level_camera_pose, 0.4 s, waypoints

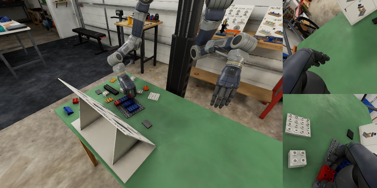R -78 536 644, 0 100 0, 62 0 -78, 26, tips 14 25 124, 23 66 125, 5 66 125, -10 43 56, -22 42 51. L 332 399 462, 0 100 0, 56 0 83, 96, tips 15 12 123, 21 -106 124, 4 -106 125, -13 -107 122, -28 -104 102. Base. Camera 563, -1 63 77, 100 2 0
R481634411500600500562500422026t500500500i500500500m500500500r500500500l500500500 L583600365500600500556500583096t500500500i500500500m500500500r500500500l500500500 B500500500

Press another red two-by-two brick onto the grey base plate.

R480630411500600500562500422034t500496500i500505500m500505500l501499501
